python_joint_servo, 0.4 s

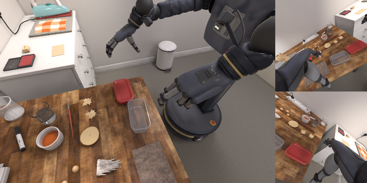R joints 72 20 -58 93 41 -93 57, 620 -53 205, 1 5 -100, 100 0 1, 96, tips 15 -25 116, 21 120 115, 4 123 115, -13 121 113, -28 116 94. L joints 74 68 -49 109 79 -82 39, 532 315 286, -2 -19 -98, -100 2 1, 96, tips 15 12 123, 23 -106 124, 6 -106 125, -10 -40 66, -22 -39 60. Torso joints 620. Camera 717 498 587, -18 -61 -77, -96 29 0
right.servo_j([1.256, 0.357, -1.018, 1.627, 0.714, -1.631, 0.993])
right.gripper.move(0.096)
right.move_thumb(0.015, -0.025, 0.116)
right.move_index(0.021, 0.120, 0.115)
right.move_middle(0.004, 0.123, 0.115)
right.move_ring(-0.013, 0.121, 0.113)
right.move_little(-0.028, 0.116, 0.094)
left.servo_j([1.293, 1.194, -0.852, 1.897, 1.375, -1.427, 0.679])
left.gripper.move(0.096)
left.move_thumb(0.015, 0.012, 0.123)
left.move_index(0.023, -0.106, 0.124)
left.move_middle(0.006, -0.106, 0.125)
left.move_ring(-0.010, -0.040, 0.066)
left.move_little(-0.022, -0.039, 0.060)
torso.move(0.620)

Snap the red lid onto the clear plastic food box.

right.servo_j([1.181, 0.279, -1.032, 1.519, 0.638, -1.470, 1.032])
right.move_thumb(0.015, -0.021, 0.117)
right.move_index(0.021, 0.115, 0.118)
right.move_middle(0.004, 0.117, 0.119)
right.move_ring(-0.013, 0.119, 0.115)
left.servo_j([1.044, 1.160, -0.827, 1.608, 1.591, -1.072, 0.449])
left.move_ring(-0.010, -0.041, 0.066)
left.move_little(-0.021, -0.039, 0.060)
